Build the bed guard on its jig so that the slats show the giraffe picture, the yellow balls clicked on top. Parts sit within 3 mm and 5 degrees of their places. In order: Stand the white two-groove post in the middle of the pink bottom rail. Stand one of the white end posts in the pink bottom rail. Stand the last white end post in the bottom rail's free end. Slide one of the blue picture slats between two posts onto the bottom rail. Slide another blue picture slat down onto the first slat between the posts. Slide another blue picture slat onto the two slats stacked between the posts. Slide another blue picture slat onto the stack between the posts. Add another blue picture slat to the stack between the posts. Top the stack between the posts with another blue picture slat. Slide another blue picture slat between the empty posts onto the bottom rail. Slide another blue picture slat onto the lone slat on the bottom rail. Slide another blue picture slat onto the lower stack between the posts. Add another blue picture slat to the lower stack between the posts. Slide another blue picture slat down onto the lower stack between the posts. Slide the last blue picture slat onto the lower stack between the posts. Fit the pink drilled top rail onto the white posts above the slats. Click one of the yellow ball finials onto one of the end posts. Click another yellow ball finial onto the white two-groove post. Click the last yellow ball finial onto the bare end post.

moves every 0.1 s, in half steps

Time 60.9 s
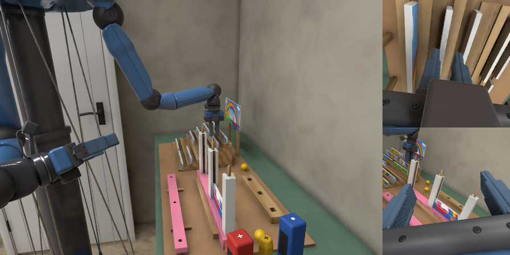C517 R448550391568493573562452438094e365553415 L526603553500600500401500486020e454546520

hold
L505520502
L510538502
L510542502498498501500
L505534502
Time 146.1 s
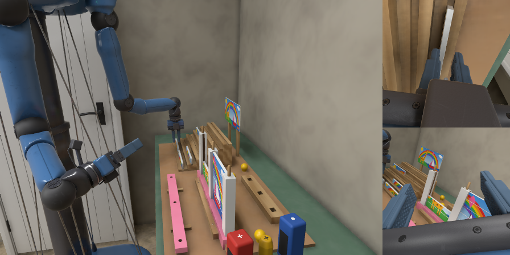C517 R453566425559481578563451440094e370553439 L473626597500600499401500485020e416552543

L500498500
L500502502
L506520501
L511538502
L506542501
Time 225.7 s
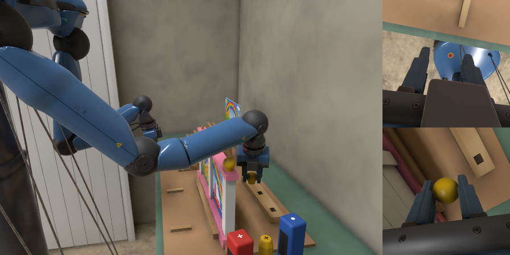C517 R547602434508594533597499477034e468556388 L460603487516599504515501401048e379576469

R465440606500484500500
R460444609500484500500
R458446609502484501500
R456446608502486501500
R456446608500486500500
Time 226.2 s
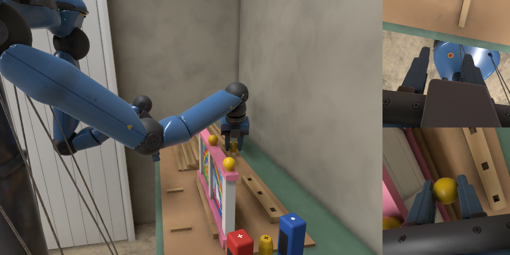C517 R535584467503594535600500493034e469549404 L460603487516599504515501401048e379576469

R456448608500484500500
R450452607500484500500
R440460604500484500500
R434472598502486501500
R430482589502488501500
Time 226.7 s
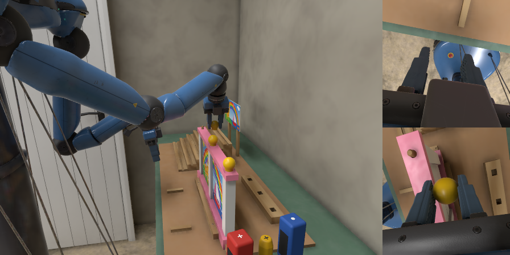C517 R520572496497594535600500508034e467537421 L460603487516599504515501401048e379576469

R443490565500490500500
R464492542500494500500
R479496523502496501500
R489498511
R495500503
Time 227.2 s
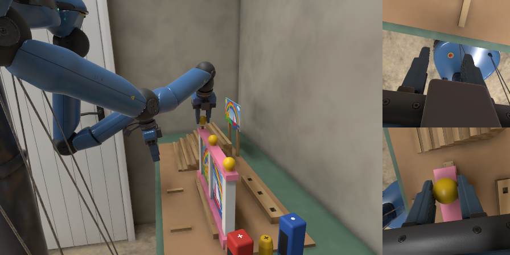C517 R510571508495594535599500514034e463533427 L460603487516599504515501401048e379576469

hold
hold
R500506500
R500514500
R499520498
R499520498
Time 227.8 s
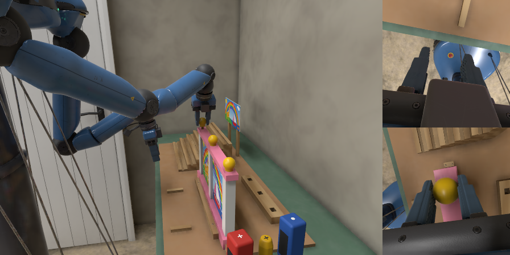C517 R509574508495594535599500514034e462534427 L460603487516599504515501401048e379576469

R500520500
R500524500498500499500
R500524500
R499530498
R499532498
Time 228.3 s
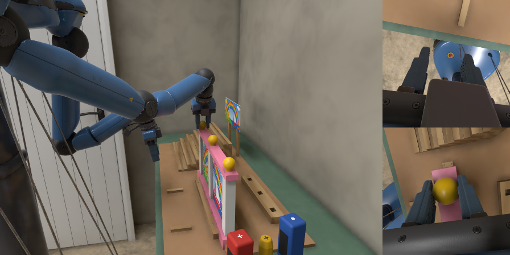C517 R510577508496593535599499514034e462535426 L460603487516599504515502401048e379576469

R498526499
R500512500
R501498498
R498496499
hold
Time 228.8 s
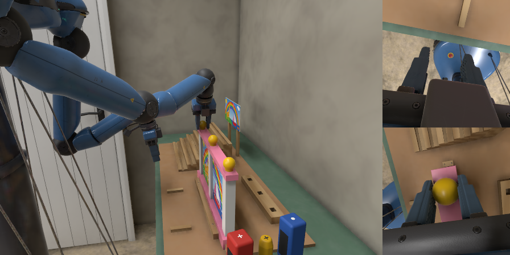C517 R510577508496594534599499514034e462535426 L460603487516599504515501401048e379576469

hold
hold
R498496499501498502514
hold
R501496498500500500500
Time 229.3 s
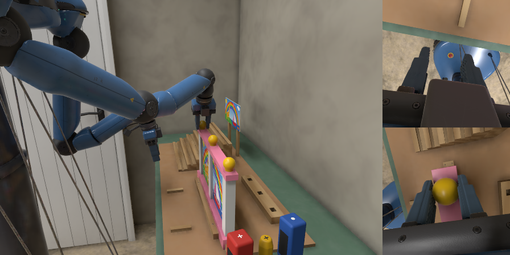C517 R510577508495594534599500515034e462535426 L460603487516599504515501401048e379576469

hold
hold
R498500499
R500496500
R501470496
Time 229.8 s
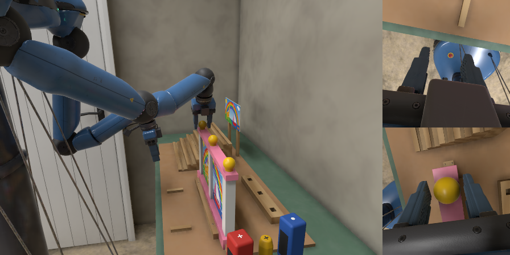C517 R509576507496594534599499514048e462535426 L460603487516599504515501401048e379576469

R499442489500500500540
R481428480505500497540
R458428472510500494540
R437438464512500493540
R425446463515500490540
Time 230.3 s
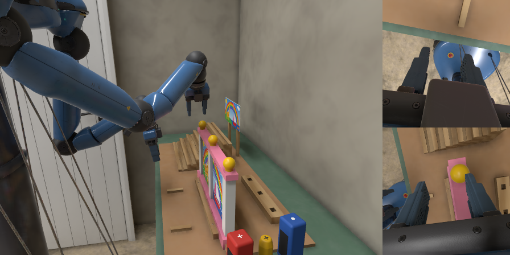C517 R502558501499591541599494514061e458543423 L460603487516599504515501401048e379576469

R430458468515500492533
R444470476512500495500
R466482487507500496500
R487494494
hold
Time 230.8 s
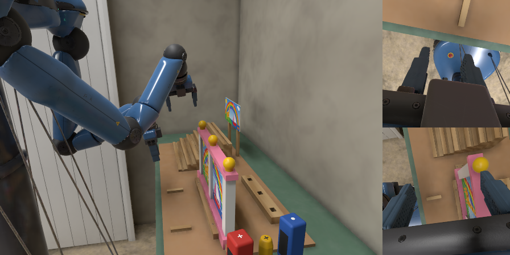C517 R489551496505587549598487513094e451552418 L460603487516599504515501401048e379576469

hold
hold
hold
hold
hold
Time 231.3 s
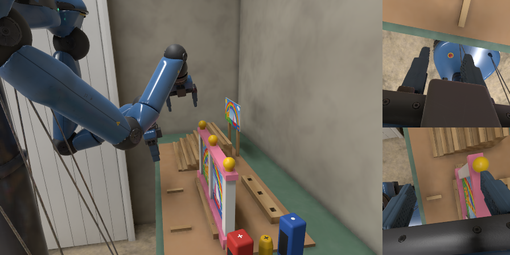C517 R489551496505587549598487513094e451552418 L460603487516599504515501401048e379576469

hold
hold
hold
hold
hold
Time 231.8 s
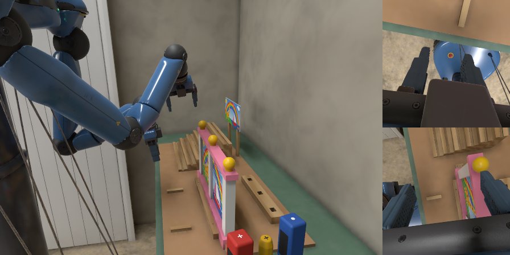C517 R489551496505587549598487513094e451552418 L460603487516599504515501401048e379576469

done
